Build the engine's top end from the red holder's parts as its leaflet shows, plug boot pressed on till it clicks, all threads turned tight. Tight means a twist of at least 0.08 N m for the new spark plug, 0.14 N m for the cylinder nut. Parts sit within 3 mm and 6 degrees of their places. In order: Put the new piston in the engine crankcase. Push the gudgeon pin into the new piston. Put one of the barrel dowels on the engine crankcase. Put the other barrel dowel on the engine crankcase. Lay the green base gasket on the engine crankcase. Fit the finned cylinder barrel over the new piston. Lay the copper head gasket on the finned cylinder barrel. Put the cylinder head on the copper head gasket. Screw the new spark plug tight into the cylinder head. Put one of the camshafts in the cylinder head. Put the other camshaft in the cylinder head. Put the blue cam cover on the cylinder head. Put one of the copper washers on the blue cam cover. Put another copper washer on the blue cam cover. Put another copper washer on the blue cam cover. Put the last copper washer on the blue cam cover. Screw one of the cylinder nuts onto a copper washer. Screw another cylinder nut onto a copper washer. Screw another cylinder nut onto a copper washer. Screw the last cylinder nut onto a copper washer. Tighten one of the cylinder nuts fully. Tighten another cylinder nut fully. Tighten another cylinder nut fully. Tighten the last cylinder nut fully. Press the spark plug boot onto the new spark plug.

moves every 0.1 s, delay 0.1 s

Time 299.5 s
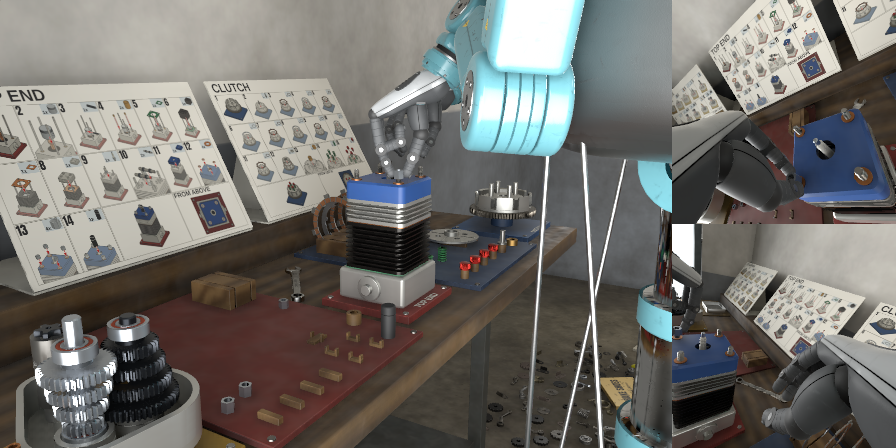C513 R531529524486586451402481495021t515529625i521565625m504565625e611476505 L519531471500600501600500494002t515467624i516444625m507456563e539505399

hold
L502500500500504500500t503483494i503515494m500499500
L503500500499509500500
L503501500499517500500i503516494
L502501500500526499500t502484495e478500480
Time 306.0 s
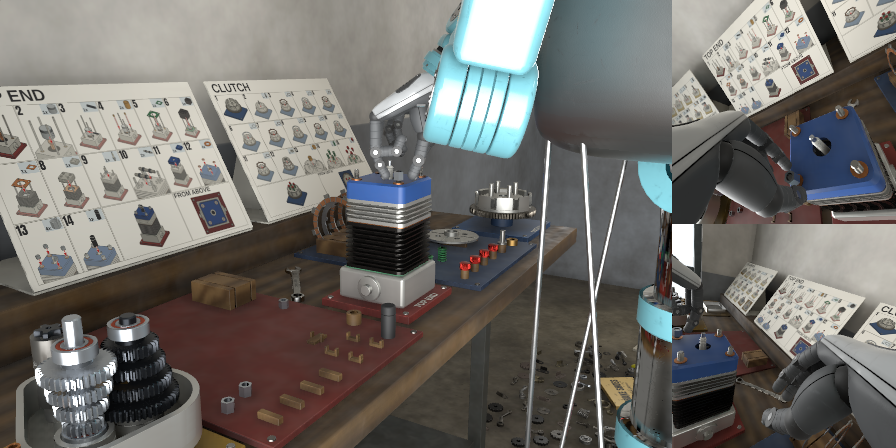C513 R531529524486586451402481495021t515529625i521565625m504565625e611476505 L520531471501600501600499493013t515473625i515434625m506456574e532504400

hold
Lt500497500i500502500
L500500501499500500500t500494500i500505500
hold
L500500500500499500500t500495500i501505500
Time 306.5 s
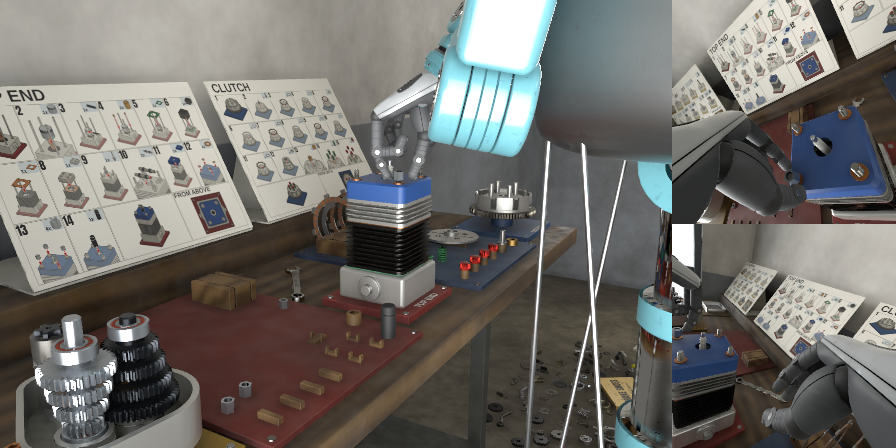C513 R531529524486586451402481495021t515529625i521565625m504565625e611476505 L520531471500600500600500494008t515469625i515437625m506456574e532504401

L500500499t500495500i501505500
L500500499500500500500t500495500i501505500
L500500500500501500500t500497500i500501500
L500500500500504500500t500494498i500506498m500500499
L500500500500508500500t501489496i502512496m500500497
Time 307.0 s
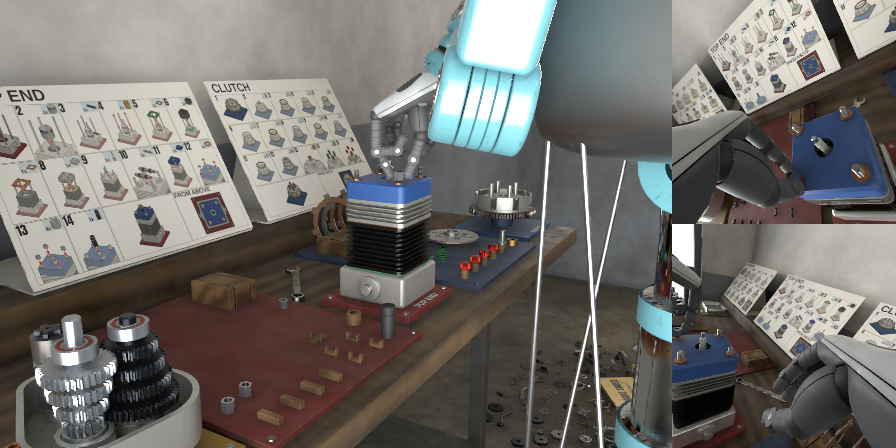C513 R531529524486586451402481495021t515529625i521565625m504565625e611476505 L520531471500600500600500493002t515465625i516440626m506456574e532504400

L500501500500516500500t501484494i502516494
L500501500500525500500i503516494m500500497
L500500500500537500500t501484494i503517494m500500497
L500500499500547500500i503516494m500500497e456488467
L500500499500552499500m500500497
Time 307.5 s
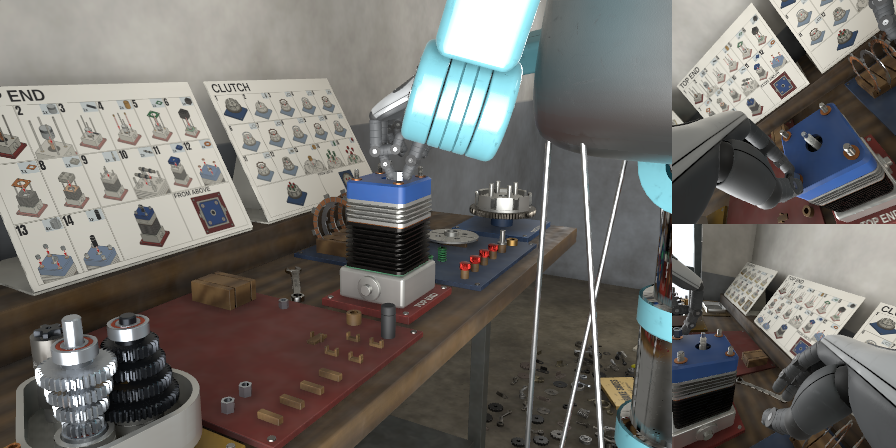C513 R531529524486586451402481495021t515529625i521565625m504565625e611476505 L520531471500600499586500448000t515464624i516441626m506456570e518502388

L500500500500553499500
L500500500500553499500m500500497
L500500499500553499500e450463486
L500500499500553499500
L500500500500553499500t502485495m500500497
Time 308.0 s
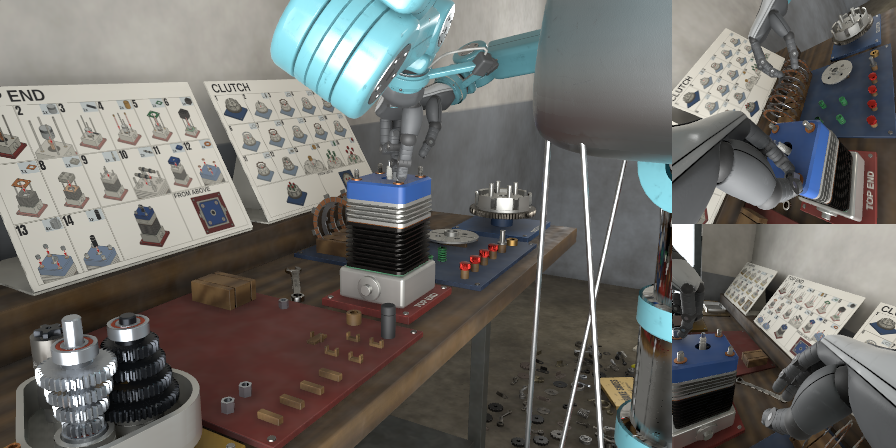C513 R531529524486586451402482495021t515529625i521565625m504565625e611476505 L520531470499600499504499400000t515463624i516441626m506456566e492485379

L499500500500552499500
L499500500500551499500
L499500500500551499500
L499500500499553499500
L499500500499554499500
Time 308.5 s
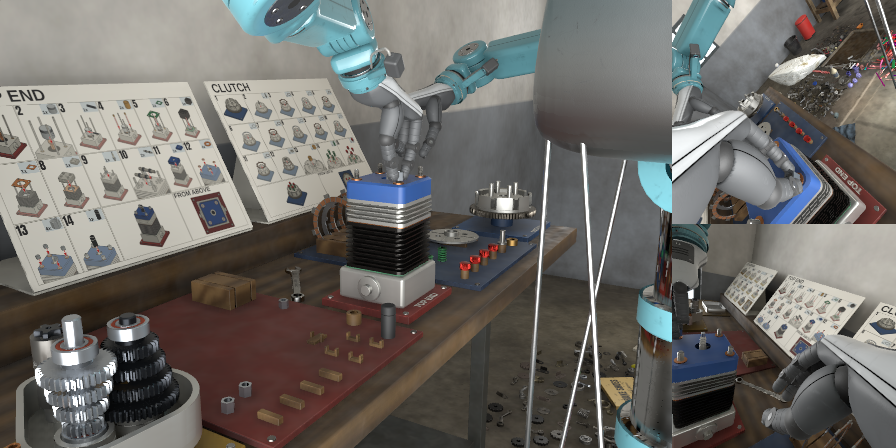C513 R531529524486586451402481495021t515529625i521565625m504565625e611476505 L519531471500600500420500440000t515463624i516441626m506456563e483473392

L500500500500554500500
L500500500500554500500
L500500500500554500500
L500500500500554500500
L500500500500553501500
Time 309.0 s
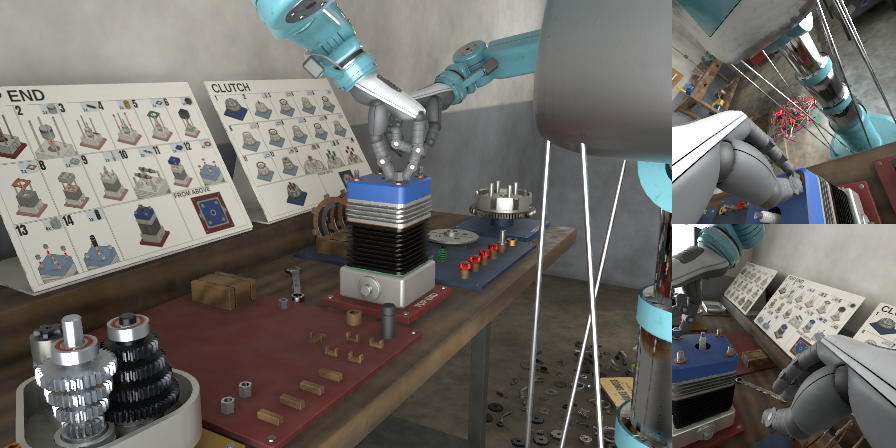C513 R531529524486586451402482495021t515529625i521565625m504565625e611476505 L519531471501600500406501535000t515463624i516441626m506456563e489471417

L501500500500553501500
L501500500500552500500e514481535
L500500500500536500500
hold
L500500500500502500500
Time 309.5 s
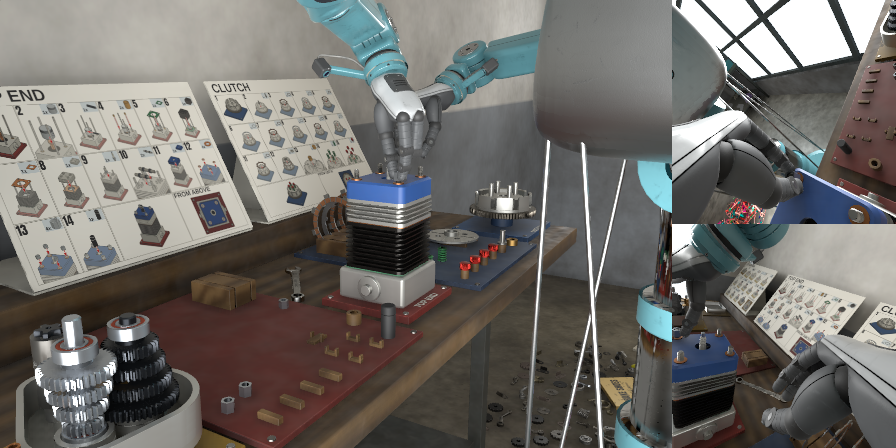C513 R531529524486586451402481495021t515529625i521565625m504565625e611476505 L520531471500600500461500592000t515464624i516442625m506456563e495465431

hold
Lt502486495i502514495m500499499
L500500500500498500500t501494498i501506498
L500500500500496500500t500501500i500499500m500501500
L499500500500490500500t500501500m500501501e495498496
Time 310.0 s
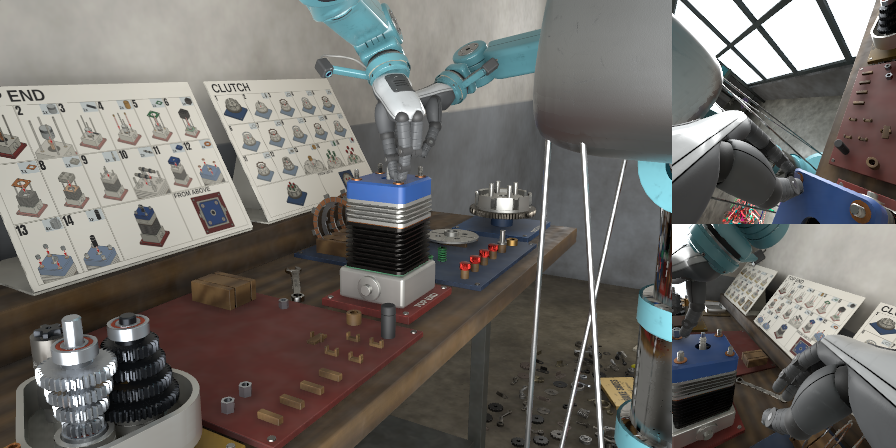C513 R531529524486586451402481495021t515529625i521565625m504565625e611476505 L520531471500600500460501592002t516465624i516441626m506455563e495465431

L499500500500483500500t500502500i500498500
L500500500500469500500t500502500i500498500
L501500499500455500500t500505500i499496500
L499500499500447500500t500506500i499494500m500499504
L499500499500445500500i499496500m500501504e479506456
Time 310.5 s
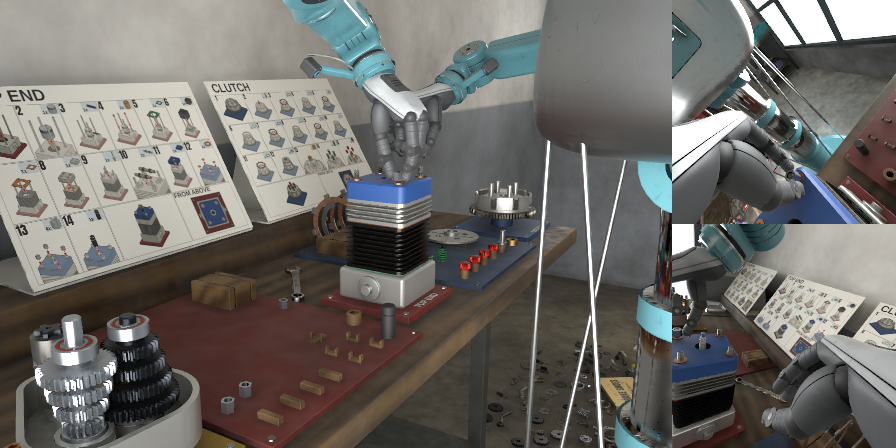C513 R531529524486586451402481495021t515529625i521565625m504565625e611476505 L520531471500600500417500556008t515469625i516437626m506456564e488468419

L500500500500446500500m500502505
L500500500501446500500m500501506
L500500499501445500500i500501500
L500500499501445500500m500499504
L501500500501446499500e497505458
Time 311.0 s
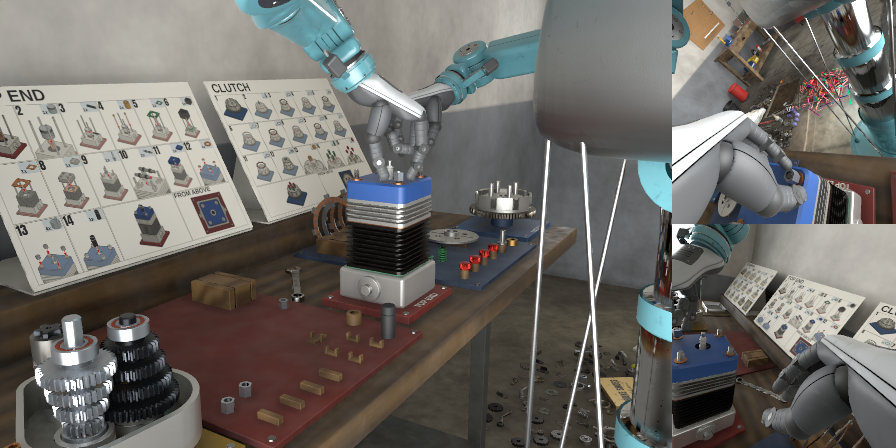C513 R531529524486586451402481495021t515529625i521565625m504565625e610476505 L519531471499600499409499459012t515472624i515434626m506457572e481469394

L503500500501447499500m500500502e511521461
L502500500500447500500e523533466
L500500499500447500500m500500501
L500500500500446500500
L500500501500445500500
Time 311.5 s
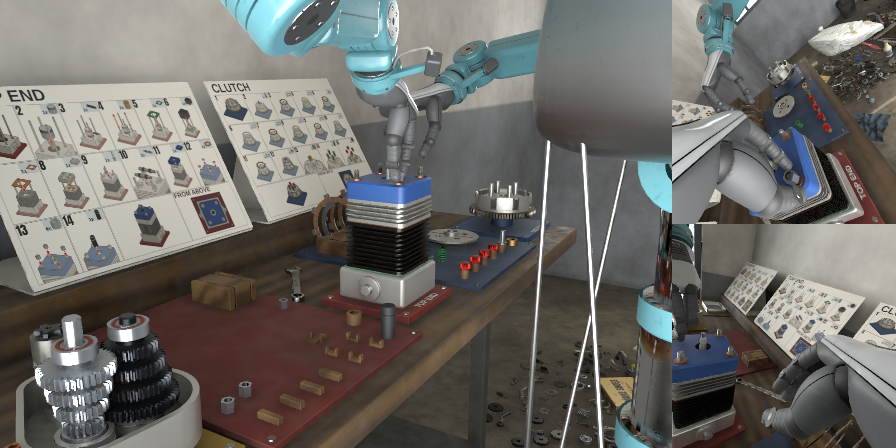C513 R531529524486586451402481495021t515529625i521565625m504565625e611476505 L520531470500600499484499401012t515472624i515434626m506457574e491484379

L500500501500445501500
L500500501500445501500
L500500500500445501500
L501501500499445501500
L502501500499445501500
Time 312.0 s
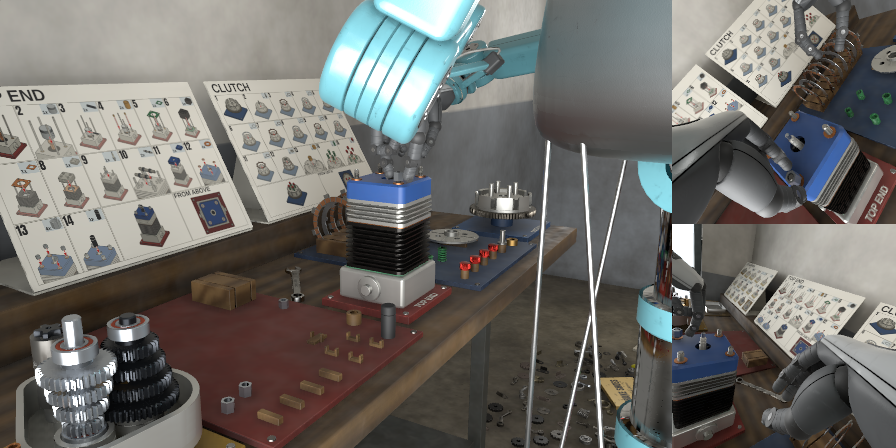C513 R531529524486586451402482495021t515529625i521565625m504565625e611476505 L519531471501600501575500434012t515472624i515434626m506457574e517501388

L502501500499445500500
L502500500498461500500
L502500500498483500500
Le500499505
hold
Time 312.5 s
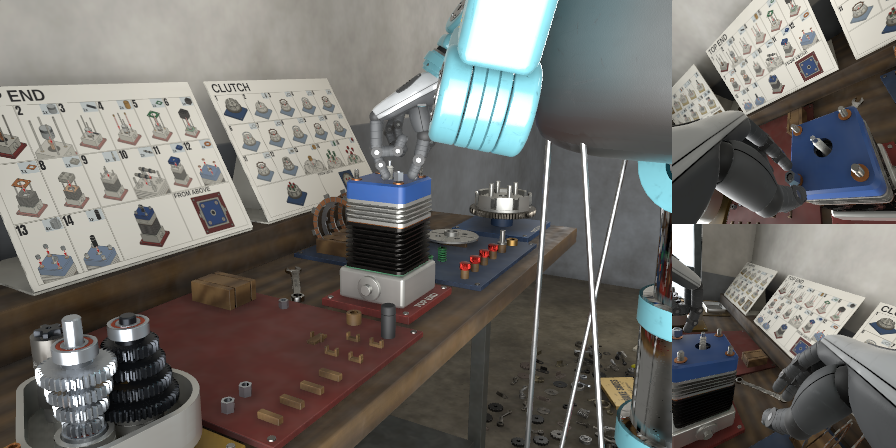C513 R531529524486586451402481495021t515529625i521565625m504565625e611476505 L520531471501600500600499494012t515472624i515434626m506457574e532504400

L501500500
hold
hold
L500500500500502500500t500496500i500505500
L500500500500504500500t500495500i500506500
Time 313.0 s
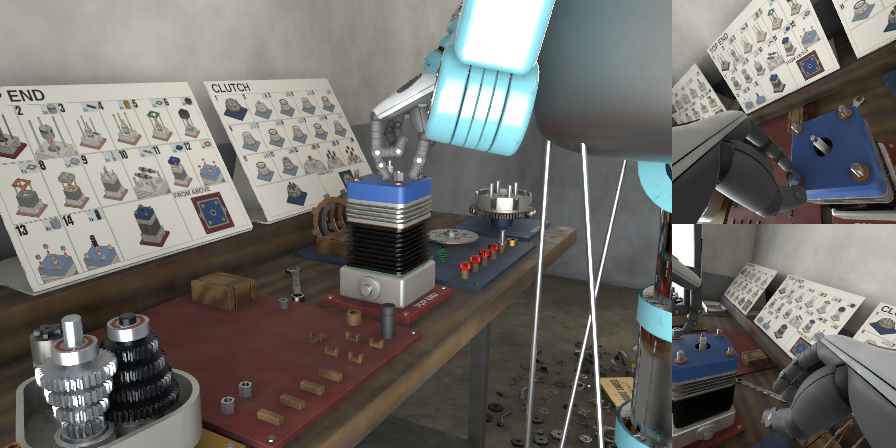C513 R531529524486586451402481495021t515529625i521565625m504565625e611476505 L520531471501600500600499494012t515472625i515434626m506457574e531504400

Lt500495500i500507500
Lt500495500i501507500
L500500500500501500500t500495500i500502500
Lt500495500
L501501500500504500500t500499499i501506498
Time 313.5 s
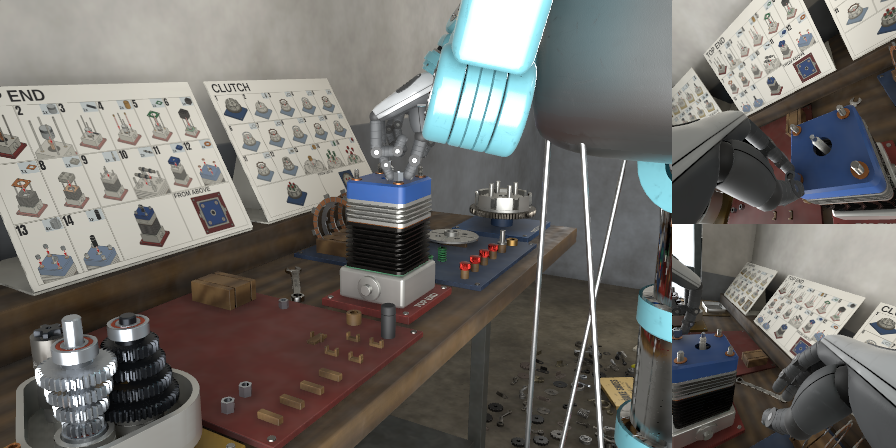C513 R531529524486586451402481495021t515529625i521565625m504565625e611476505 L520531471500600500599500490002t515466625i516440627m506457574e531504399

L501501500500509500500t500494498i502512497m500500499
L500500500500517500500t501489496i503518494m500500497
L500500500500526500500t501485495i503520493
L501500500500538500500m500500497e466493473
L501500499500548500500m500500497
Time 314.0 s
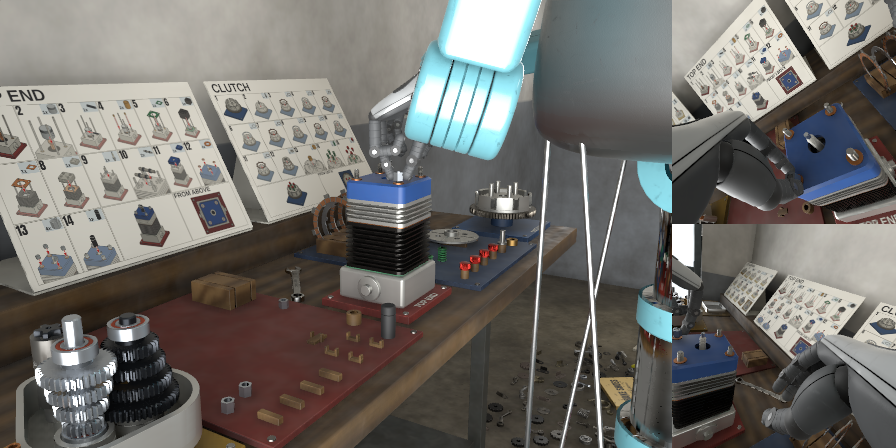C513 R531529524486586451402481495021t515529625i521565625m504565625e611476505 L520531471500600500591500459000t515465624i516442626m506457572e521502391

L500500499500552499500m500500497
L501500499500553499500m500500497e448471473
L501500499500553499500
L500501499500553499500m500500497
L500501499500553499500
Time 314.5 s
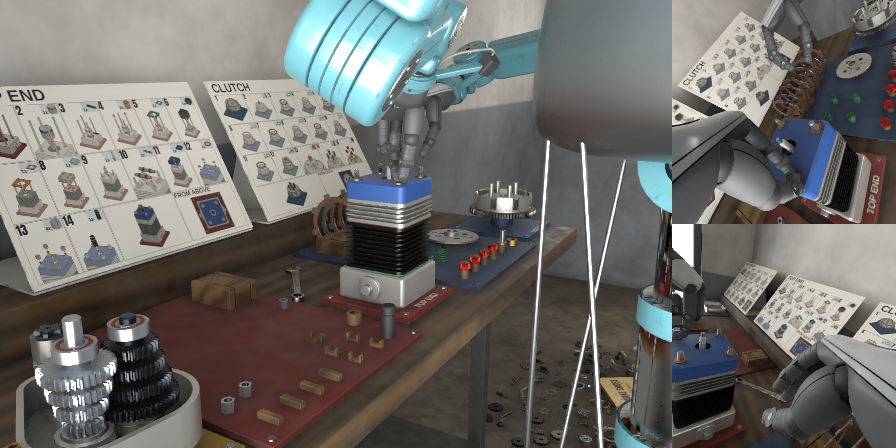C513 R531529524486586451402482495021t515529625i521565625m504565625e611476505 L520531471499600499517499402000t515465624i516442626m507456568e495487379

L500500499500553499500
L499500499500552499500m500500497
L498500499500551499500
L498501500499552499500
L499501500499553500500t503485495m500499499
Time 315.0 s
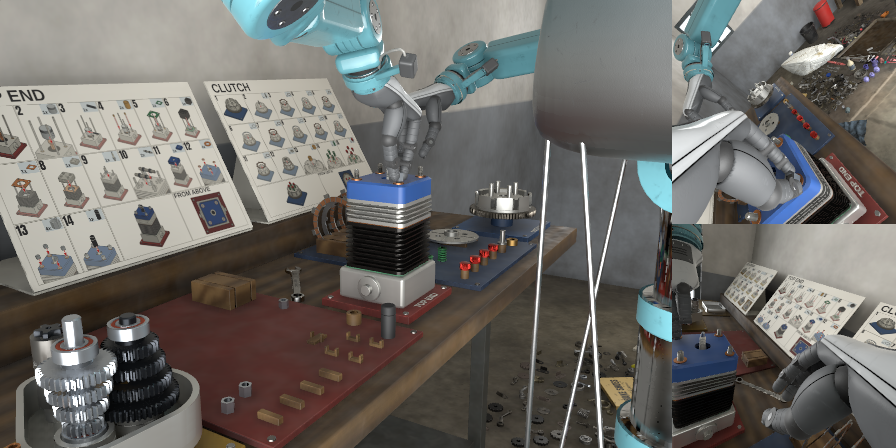C513 R531529524486586451402481495021t515529625i521565625m504565625e611476505 L520531471500600500429500430000t514464624i516442626m507456564e483473389

L499500500500554500500
L499500500500554500500
L499500500500554500500
L499500501500554500500
L499500501500553501500
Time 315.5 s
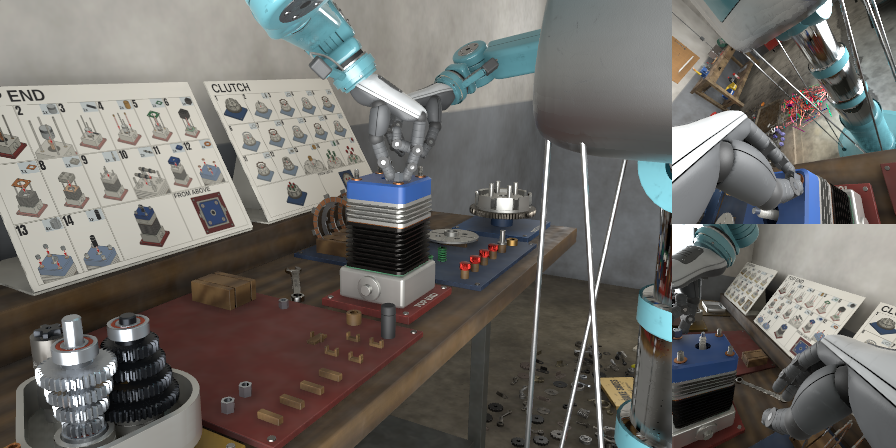C513 R531529524486586451402481495021t515529625i521565625m504565625e611476505 L520531471501600500402501522001t515465624i516442626m507455563e488471414

L500500501500553501500
L500500501500553501500e517486538
L500500501500551501500e513480533
L499500501500533500500
L499500501500513500500
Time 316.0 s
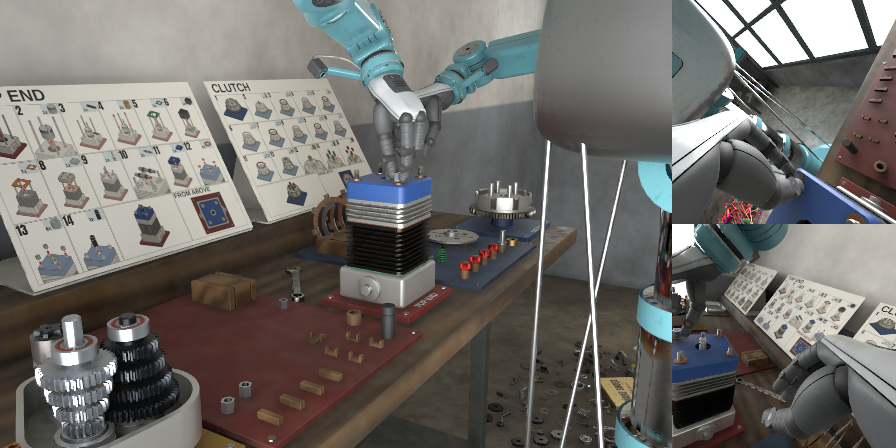C513 R531529524486586451402482495021t515529625i521565625m504565625e611476505 L520531471500600500461501592001t516465624i516442626m507455563e496465432

hold
hold
L500500501501498500500t501488496i503515495
L500500501501495500500t500495499i501506499
L499500501501488500500t500501500i500499500
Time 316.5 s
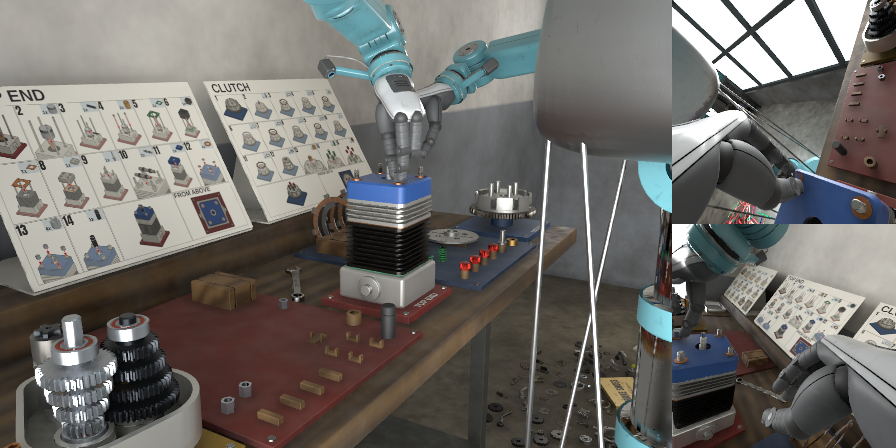C513 R531529524486586451402481495021t515529625i521565625m504565625e611476505 L520531471500600499465501594001t516465624i516442626m507455563e496465432

L499501500500479500500
L500501500500467500500t501502500i500499499e487503483
L500501500500456500500t501503500i500499499
L500500500500451500500t501505500i499495499m500500501
L500500500500450500500t500507500i499493499m500500502
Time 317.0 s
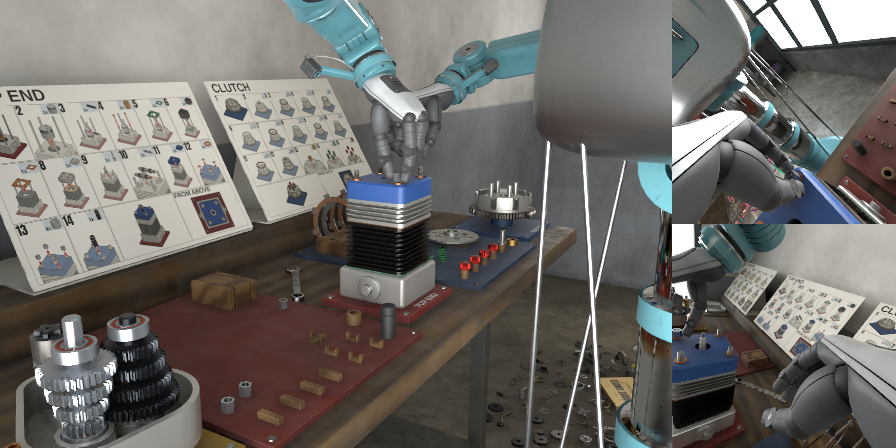C513 R531529524486586451402481495021t515529625i521565625m504565625e611476505 L519531471500600499420500560006t516468624i516438626m507455563e489467421

L500500499500450500500t499504500m500501507e481504456
L500500499501450500500i500498500m500501505
L500500499501450500500m500502505
L500500499500450499500i500502500m500501504
L500500499500451499500
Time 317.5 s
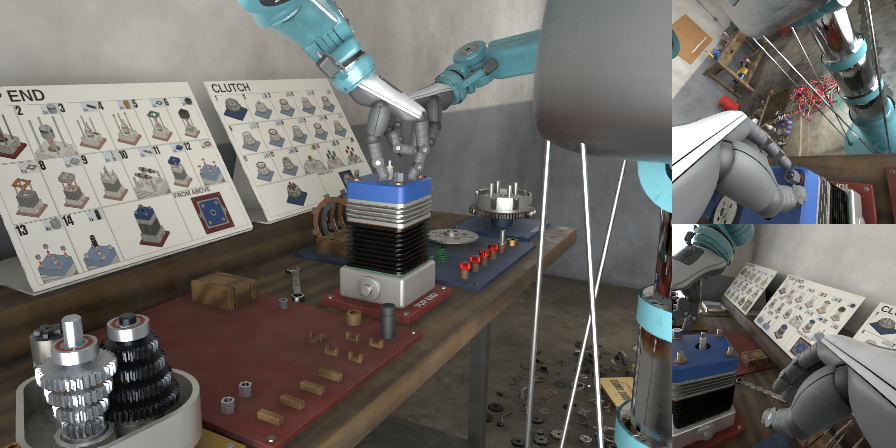C513 R531529524486586451402481495021t515529625i521565625m504565625e611476505 L519531471499600500404499471013t515473624i515433626m507457570e481469397

L501500499500452500500
L502500500500452500500m499499502e507514467
L502500500501451499500e518527469
L501500500500449500500
L500500500500449500500m500499501
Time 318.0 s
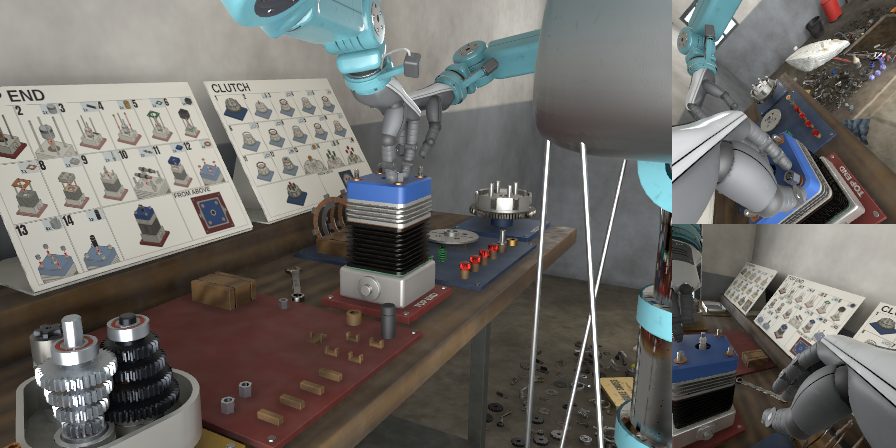C513 R531529524486586451402481495021t515529625i521565625m504565625e610476505 L520531470500600499464500407012t515473624i515434626m506457573e486477381

L500500501500449500500
L500501501500449501500
L500501500500449501500
L500501500499449501500
L500501500499449500500
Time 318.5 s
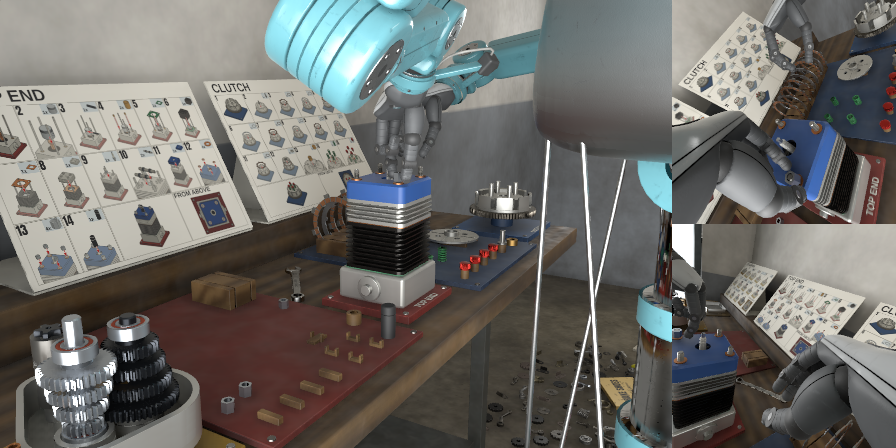C513 R531529524486586451402481495021t515529625i521565625m504565625e611476505 L520531471501600501554500416013t515473624i515434626m506456574e506496384

L501501500499449500500
L501502499498449500500e545515537
L501501500498452501500e546510537
L502500500498469501500
L503501499498488500500
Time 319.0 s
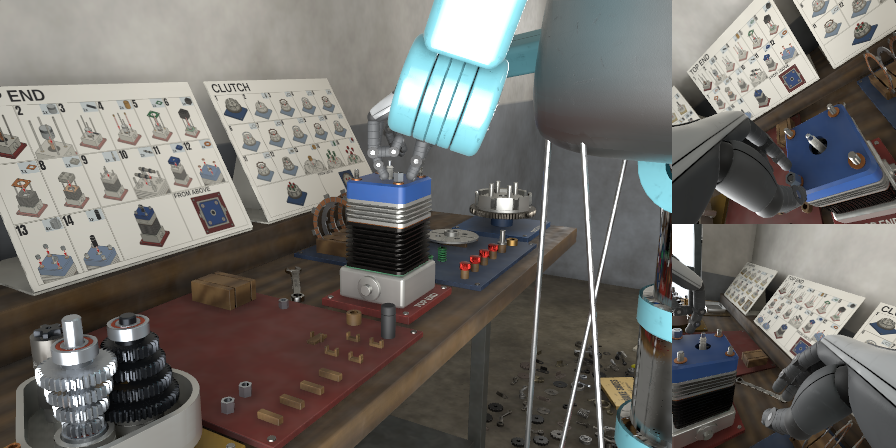C513 R531529524486586451402481495021t515529625i521565625m504565625e611476505 L519531471500600501599500489013t515473624i515434626m506456574e529503400

L501501499499497500500
hold
Lt500498500i500503500
L501500501500503500500t500495500i501506500
L500500500500506500500t500495500
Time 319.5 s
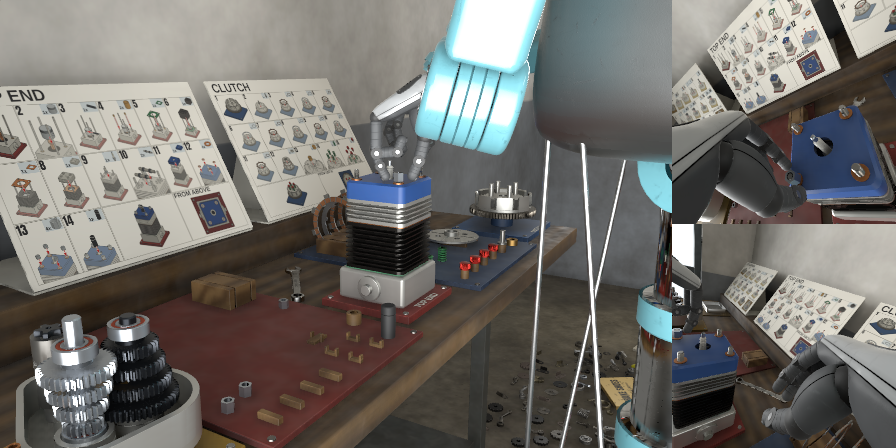C513 R531529524486586451402481495021t515529625i521565625m504565625e611476505 L520531471500600500600500494011t515472624i515435626m506456574e529503400

L500500499500505500500t500495500i501506500
Lt500495500i500506500
Lt500496500i500502500
Lt500495500i500500499
L500501500500504500500t500496499i501508498
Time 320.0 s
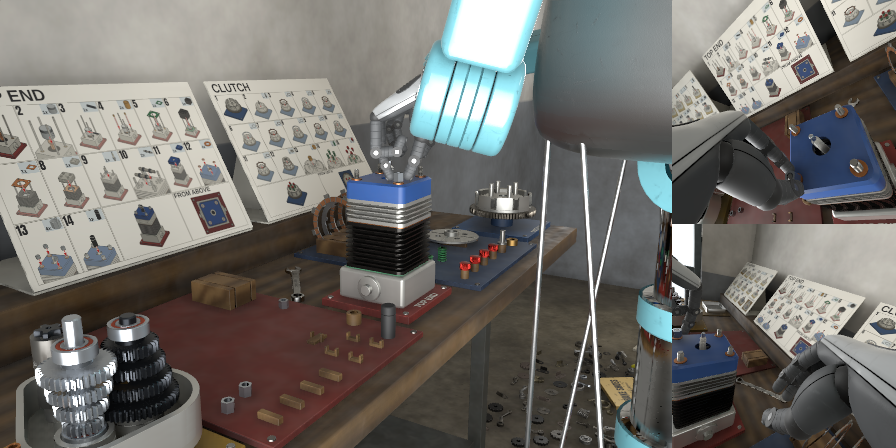C513 R531529524486586451402481495021t515529625i521565625m504565625e611476505 L520531471500600500599500488003t515465625i516440626m506456574e528503399

L500501500500508500500t501491497i502514496m500500497
L500500500500516500500t501486494i503520493
L500500500500525500500t501485494i503518493m500500497
L500500499500537500500t501484494i503518493m500500497
L500500499500547500500m500500497
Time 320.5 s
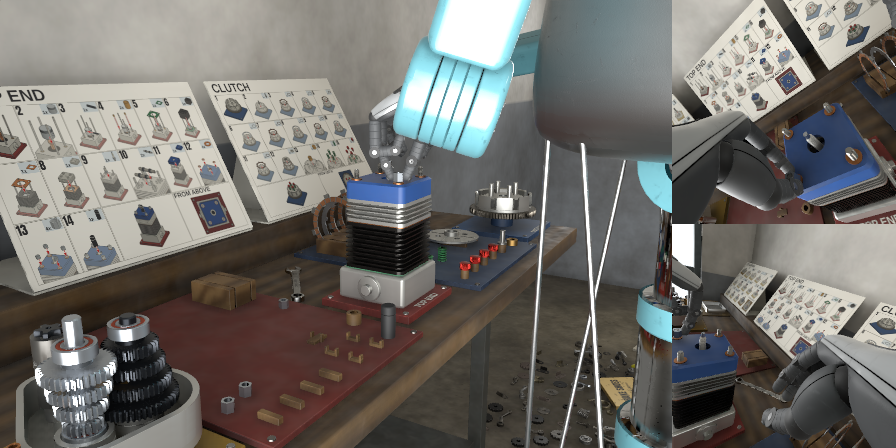C513 R531529524486586451402481495021t515529625i521565625m504565625e611476505 L520531471500600500591500459001t515465624i516442626m506456571e519502391

L500500499500552499500m500500497
L500500499500553499500e449471474
L500500499500553499500m500500497
L500500499500553499500
L500500499500553499500
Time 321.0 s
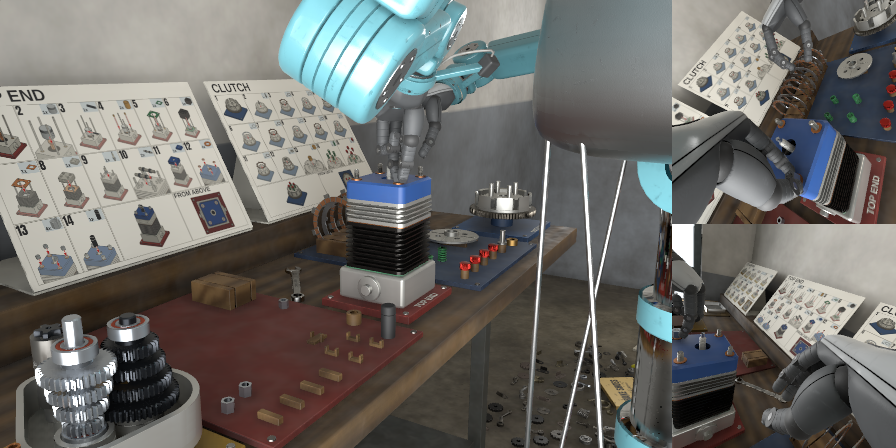C513 R531529524486586451402481495021t515529625i521565625m504565625e611476505 L520531471500600500518500402001t515464624i516442626m506456567e494487379

L500500499500553499500t502484495m500500497
L499500499500553499500e471465519
L499500499500552499500e475465530
L498500499500551500500
L498500500499550500500
